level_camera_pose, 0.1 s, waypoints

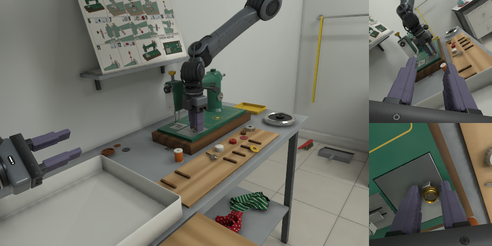R 17 375 913, 1 100 0, 54 -1 -84, 29. L -260 223 491, 68 0 74, 53 69 -49, 38. Base. Camera 449, -3 36 93, 100 7 0
R504594478501600500554499416029 L435556373568500574553569451038 B500500500

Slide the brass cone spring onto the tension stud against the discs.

R504594478500600500554500416026
